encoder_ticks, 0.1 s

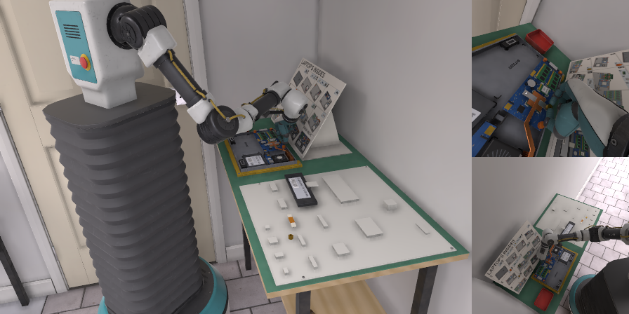R joints 8 32 90 62 -74 -55, 443 -336 20, 2 2 -100, 62 79 2, 0, tips 17 36 106, 18 58 107, 7 43 68, -10 40 61, -21 39 55. Torso joints 436. Base. Camera -641 -1068 642, 66 59 -46, 64 -77 -7
2140,2411,3067,2755,1206,1425,0,17,36,106,18,58,107,7,43,68,-10,40,61,-21,39,55,436,0,0,2048

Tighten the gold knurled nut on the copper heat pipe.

2047,2383,3171,2570,1345,1744,0,19,43,102,20,51,103,7,43,65,-10,41,58,-21,40,54,436,0,0,2048
